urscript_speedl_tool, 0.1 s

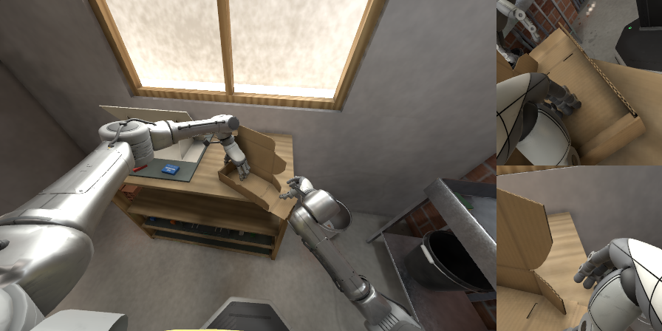R 160 565 424, -51 78 38, 60 0 80, 63, tips 12 11 134, 25 90 136, 6 91 135, -11 91 131. L -71 588 554, -13 98 11, -77 -17 61, 99, tips 9 7 134, 25 -109 136, 7 -107 135, -11 -109 132. Base. Head 3 45. Camera 1396, 0 71 71, 100 0 0

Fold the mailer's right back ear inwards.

speedl(in_tool([0.037, -0.101, 0.052, 0.00, 0.00, 0.00]), a=5) # right
rq_move(98) # right
set_thumb([0.000, 0.000, 0.000]) # right
set_index([0.000, 0.000, 0.000]) # right
set_middle([0.000, 0.000, 0.000]) # right
set_ring([0.000, 0.000, 0.000]) # right
speedl(in_tool([0.000, 0.000, 0.000, 0.00, 0.00, 0.00]), a=5) # left
rq_move(5) # left
set_thumb([0.000, 0.000, 0.000]) # left
set_index([0.000, 0.000, 0.000]) # left
set_middle([-0.001, -0.020, 0.001]) # left
set_ring([0.000, 0.000, 0.000]) # left
set_base([0.000, 0.000, 0.00])
set_head([0.00, 0.00])
